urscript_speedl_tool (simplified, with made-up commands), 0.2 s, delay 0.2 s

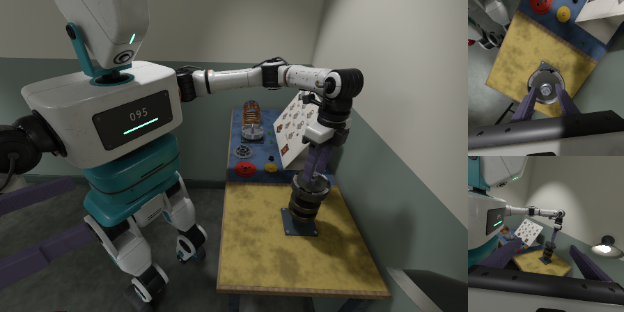R -229 247 199, 76 7 65, 65 -14 -75, 128. L 236 415 463, 0 100 0, 80 0 60, 50. Base. Camera 649, 1 61 79, 100 -1 0

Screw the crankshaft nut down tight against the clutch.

right: speedl(in_tool([0.000, 0.000, 0.000, 0.00, 0.00, 0.00]), a=5)
right: rq_move(0)
left: speedl(in_tool([0.004, -0.001, -0.056, 0.01, -0.02, -0.02]), a=5)
left: rq_move(156)
set_base([0.000, 0.000, 0.00])
